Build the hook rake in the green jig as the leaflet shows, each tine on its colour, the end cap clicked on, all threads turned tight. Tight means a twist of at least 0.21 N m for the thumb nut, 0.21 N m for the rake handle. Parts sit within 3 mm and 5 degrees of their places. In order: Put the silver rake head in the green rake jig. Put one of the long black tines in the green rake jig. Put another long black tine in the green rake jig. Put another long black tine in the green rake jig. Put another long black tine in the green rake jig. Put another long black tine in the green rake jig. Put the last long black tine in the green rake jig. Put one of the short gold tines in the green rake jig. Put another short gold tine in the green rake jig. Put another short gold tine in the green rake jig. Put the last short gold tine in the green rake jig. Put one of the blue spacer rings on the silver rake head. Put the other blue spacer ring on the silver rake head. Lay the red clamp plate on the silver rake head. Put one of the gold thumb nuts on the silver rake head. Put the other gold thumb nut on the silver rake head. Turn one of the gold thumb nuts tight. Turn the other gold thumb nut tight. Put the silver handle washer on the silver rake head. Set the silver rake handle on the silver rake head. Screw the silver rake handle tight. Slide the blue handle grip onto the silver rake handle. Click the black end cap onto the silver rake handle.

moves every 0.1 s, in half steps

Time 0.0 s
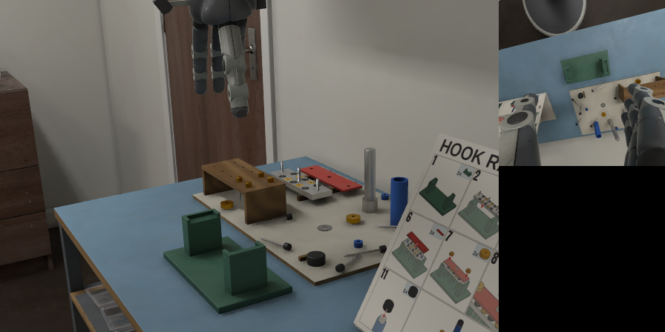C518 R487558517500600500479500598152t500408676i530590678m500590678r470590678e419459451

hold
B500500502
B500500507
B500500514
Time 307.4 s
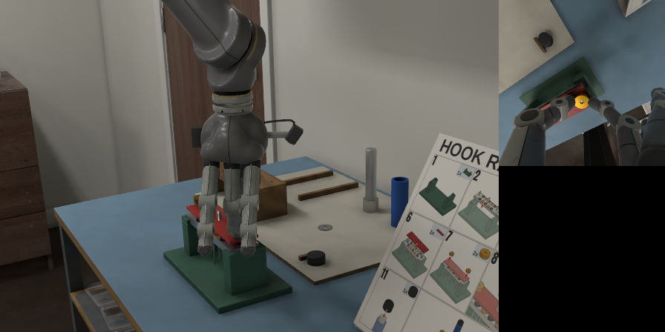C518 R488607505499600499477499403022t500476675i530618662m500521678r470619662e422473537

R500500500498608499500t500509497i500492506r500492506
R500500500498606499500i500492506m500485495r500492506
R500500500498608499500i500492505r500492505
R500500500498608499500i500492505r500492505
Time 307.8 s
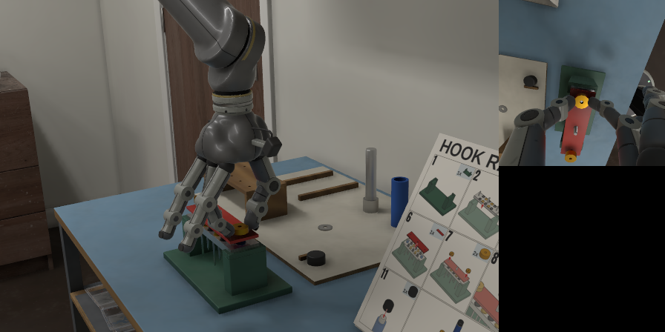C518 R488607505500600499412499452021t500476675i530609669m500521678r470609669e422480550

R500500500500604500500i500492505r500492505
R500500500500588500500i500492505r500492505
R500500500498568499500i500493504r500492505
R500500500498546499500
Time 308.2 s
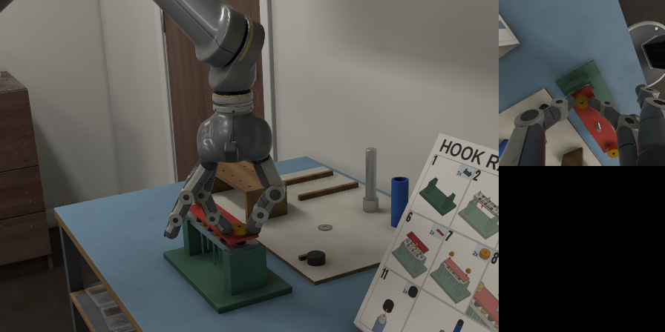C518 R488607505500600499401500512021t500476675i530600674m500521678r470600674e422489559

R500500500500530500500
R500500500500516500500
R500500500500504500500
hold
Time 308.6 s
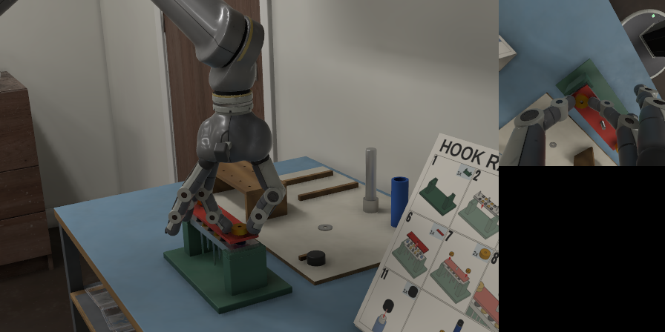C518 R488607505500600499403500522021t500476675i530599675m500521678r470598675e422491561

hold
Rt500504499i500499500m500492498
Rt500499500i500501500m500499500
Rt500498500i500501500m500501500
Rt500497500m500503500
Rt500497500i500499500m500504500
Rt500496500i500506496m500506500r500508496
Rt500496500i500516490m500506500r500515491
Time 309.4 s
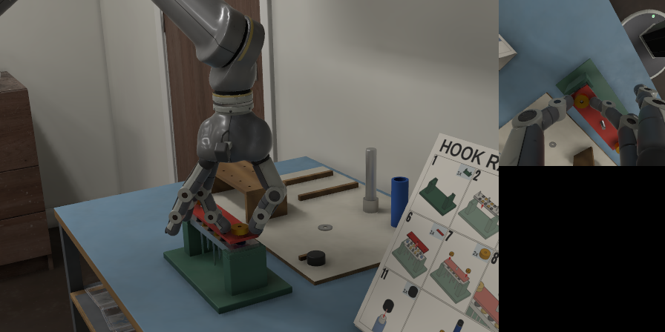C518 R488607505499600499402500522029t500472676i530600674m500525678r470600675e422491561

Rt500498500i500520487m500505500r500514491
Rt500499500i500514490m500504500r500511493
Ri500508494r500511492
Ri500505496r500511491
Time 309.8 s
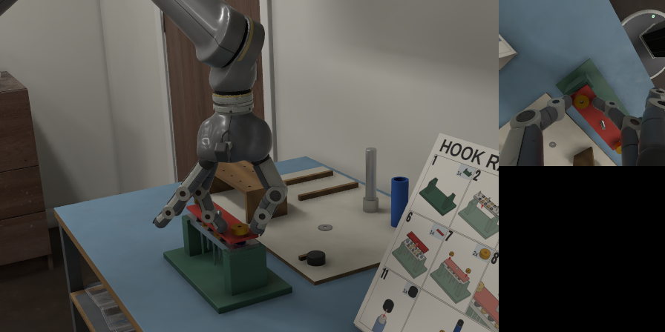C518 R488607505499600499402500522036t500470676i530618663m500530678r470616665e422491561

R500498500
R500494500i500505496r500505495
R500486500m500499500
R500480500500488500500m500498500
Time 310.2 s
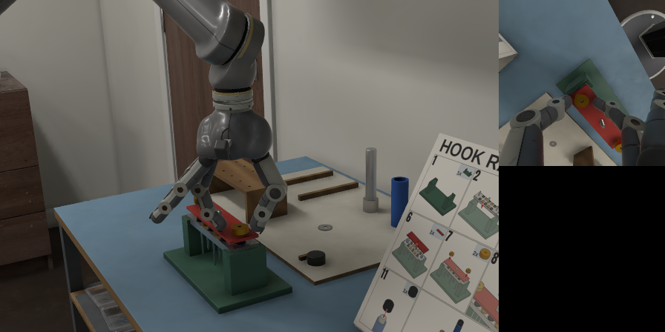C518 R488606505499600499402500522037t500470676i530623658m500530678r470623658e421490561

R500480500500466500500r500501499
R500486500500438500500
R500494500502410501500
R500498500502396501500
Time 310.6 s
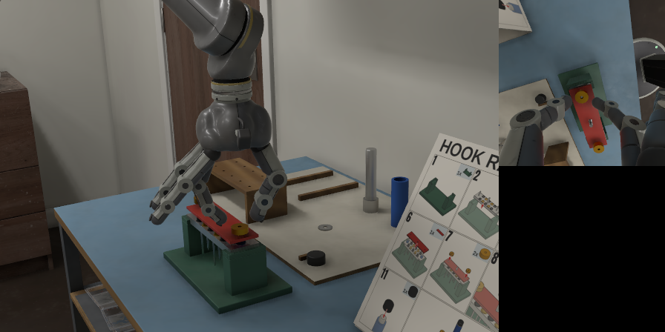C518 R488603505500600499401500486035t500470676i530624657m500529678r470624657e420482554

R500500500500392500500
R500500500500392500500
R500498500499392502500
R500498500500392503500
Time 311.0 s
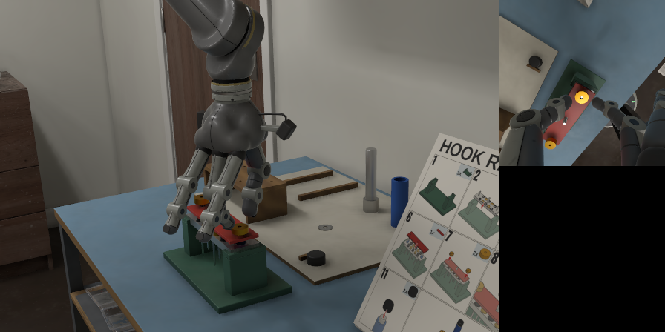C518 R488603505500600498453499412035t500470676i530624657m500528678r470624657e419474542

R500500500502392501500
R500500500502392501500
R498498499500392500500
R500498500500392500500
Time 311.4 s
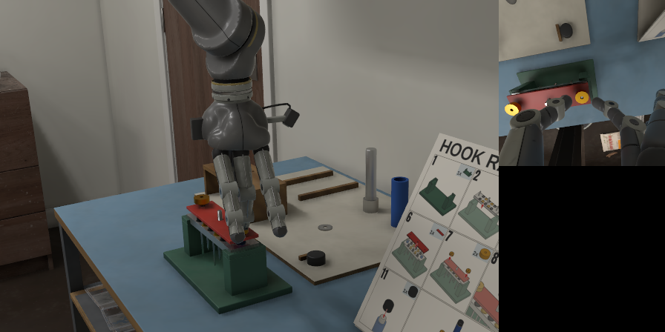C518 R488603505500600499525499403035t500470676i530624657m500528678r470624657e419468531

R500500500502392501500
R500500500502392501500
R500498500502394501500
R498500499499394502500
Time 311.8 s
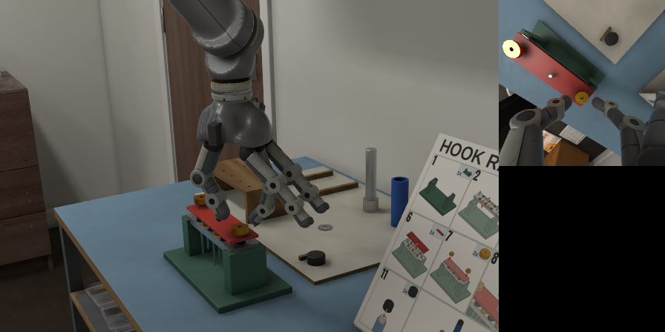C518 R488603505500600499593500464035t500470676i530624657m500528678r470624657e419465521

R500500500500392500500
R500500500502392501500
R500500500500394503500
R500500500500392500500
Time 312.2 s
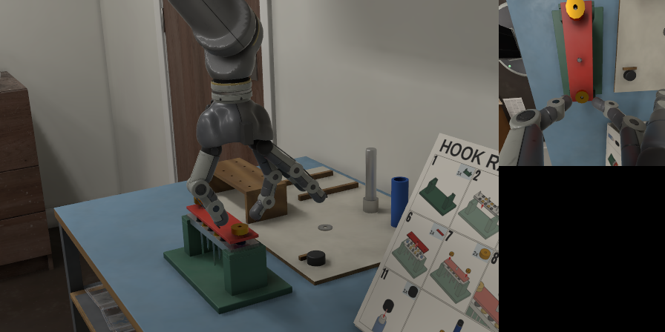C518 R488603505500600499589501545035t500470676i530625657m500528678r470624657e419464513

R500502500500392500500
R498508499502406501500e507502479
R500516500500428503500e511508486
R502520501500454500500
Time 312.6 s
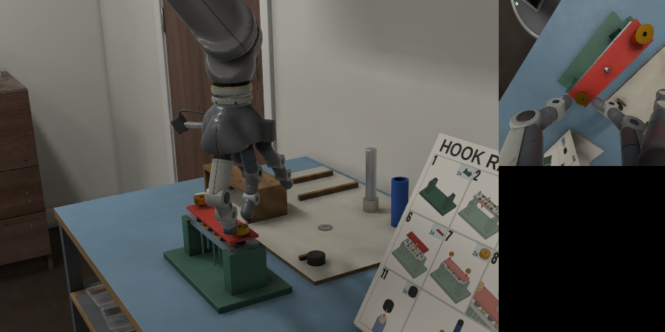C518 R488605505499600499537501593035t500470676i530624657m500528678r470624657e421464507

R500516500500482500500
R498510499
hold
hold
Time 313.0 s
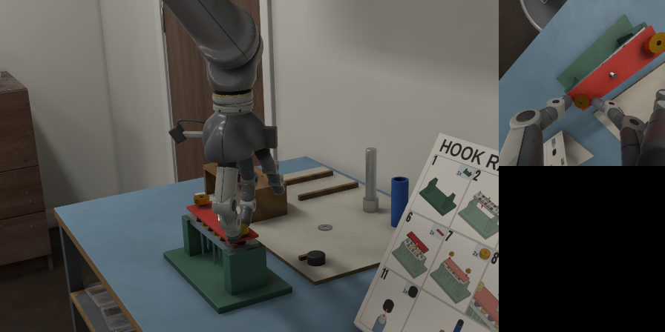C518 R488607505499600499530501596035t500470676i530625657m500528678r470624657e422465506

hold
R498500499t500504500m500495500
R497500497
Rt500504500m500495500
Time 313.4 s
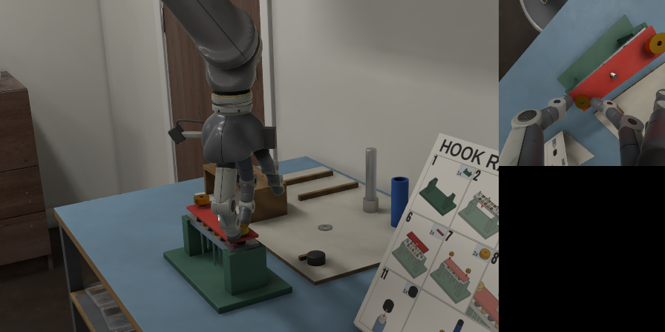C518 R488607504499600499530501595028t500473676i530624657m500525678r470624657e422465506

Rt500504500m500495500
Rt500504500m500499500
R500500500500504500500t500504500m500501500
R500500500500526500500t500499500m500499499
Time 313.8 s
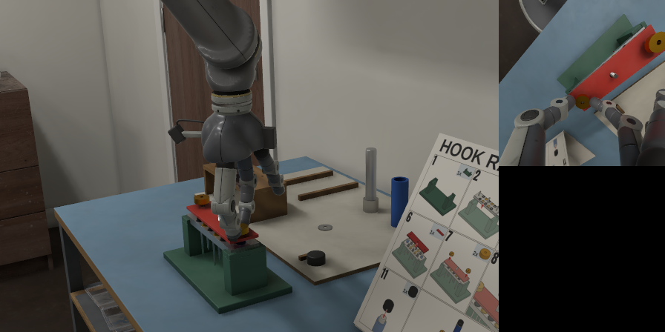C518 R488607504499600499534501594025t500476676i530624657m500525678r470624657e422465506

R500500500500550500500t500507498i500497502m500485495r500498502
R500500500500578500500t500514494i500494505m500472489r500495504
R500500500498598499500t500523490i500493506m500463482r500493506
R500500497498606499500i500492506m500465484r500492506
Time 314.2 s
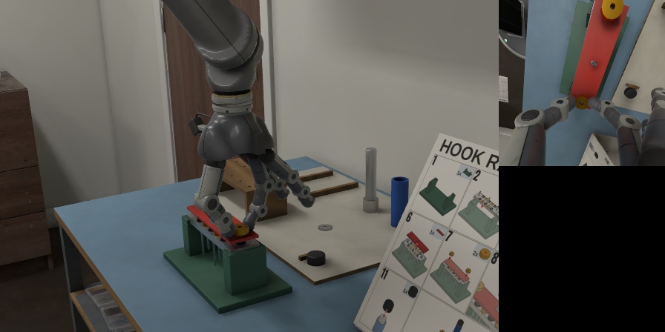C518 R488607505499600499583501556019t500478675i530619662m500521677r470619661e422465511

R500500497500608497500i500492506r500492506
R500500497500608497500t500520492i500492506m500465484r500492506
R498500499500604500500i500492505r500492505
R498502499500586500500i500492505r500492505
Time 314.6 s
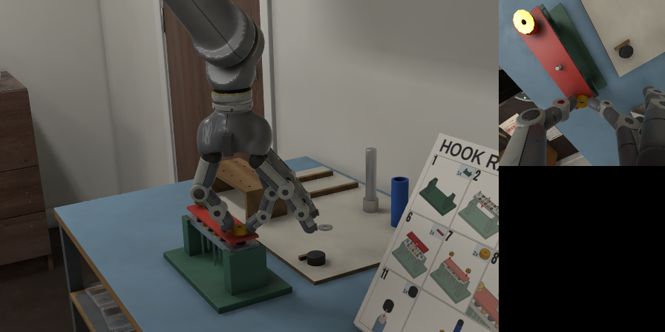C518 R489606504500600499598500478007t500484673i530609669m500514675r470610668e421466519

R496506499500568500500t500518492i500492505m500469485r500492505
R493512499500560500500t500511495i500492505m500476488r500492504
R493512499499558502500i500492504m500475487r500493504e505512532
R492512501499556502500t500512495i500495502m500474487r500493504e505514535
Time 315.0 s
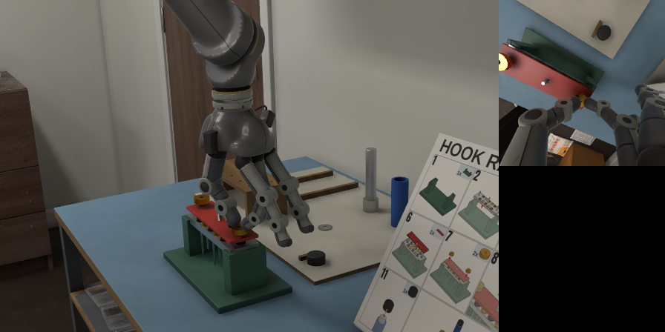C518 R489606504501600499577499436004t500486672i530599674m500513675r470601673e421467525

R493512502499558502500
R493512502500558500500i500496501r500495503
R493512502500558500500
R493512502500558503500
